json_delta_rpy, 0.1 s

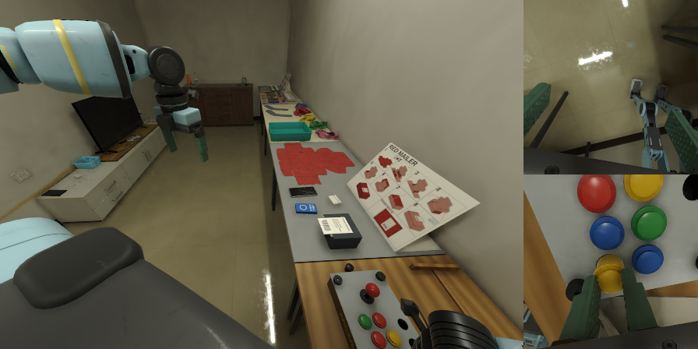R 289 -206 93, -7 -5 -100, 52 -86 1, 22. L 420 424 410, 0 0 -100, 0 -100 0, 110. Base. Camera 126 39 651, 72 37 -59, 45 -89 0

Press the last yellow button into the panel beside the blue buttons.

{"right": {"grip": 0.11}}
